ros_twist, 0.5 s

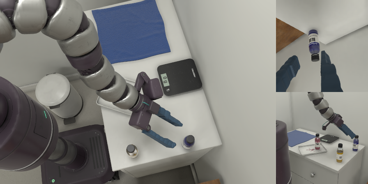R 623 -143 142, 62 -37 -69, 52 86 0, 62. Camera 500 -338 1041, 2 37 -93, 97 -22 -7

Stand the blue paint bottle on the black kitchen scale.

twist: {linear: {x: 0.060, y: -0.040, z: -0.096}, angular: {x: 0.00, y: 0.00, z: 0.00}}
gripper: {position: 0.062}
